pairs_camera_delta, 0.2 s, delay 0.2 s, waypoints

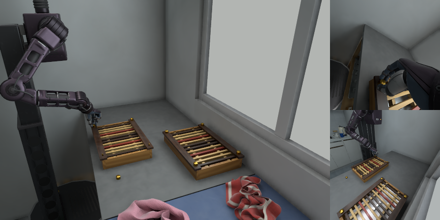R -389 76 1232, 1 92 38, 25 -38 89, 13, tips 13 26 104, 20 49 105, 5 54 105, -8 34 54, -18 33 49. Base. Camera 614, -1 -92 -38

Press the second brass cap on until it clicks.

position x=+2 y=-4 z=-2 rotation rx=-0.4 ry=-0.1 rz=+0.2 grip=-3 thumb thumb_x=+0 thumb_y=+1 thumb_z=+0 index index_x=+0 index_y=-2 index_z=+0 middle middle_x=+0 middle_y=-1 middle_z=+0 ring ring_x=+0 ring_y=+0 ring_z=+0 little little_x=+0 little_y=+0 little_z=+0
